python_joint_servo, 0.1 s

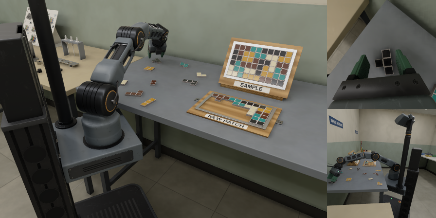R joints -44 56 48 28 50 131, 520 534 44, 9 58 -81, 99 -17 -1, 66. Torso joints 381. Base. Camera -66 -810 500, 37 79 -50, 90 -43 -1
arm.servo_j([-0.765, 0.974, 0.839, 0.480, 0.867, 2.281])
arm.gripper.move(0.066)
torso.move(0.381)
base.move(0.000, 0.000, 0.000)

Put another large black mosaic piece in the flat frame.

arm.servo_j([-0.763, 0.985, 0.858, 0.498, 0.846, 2.249])
arm.gripper.move(0.055)
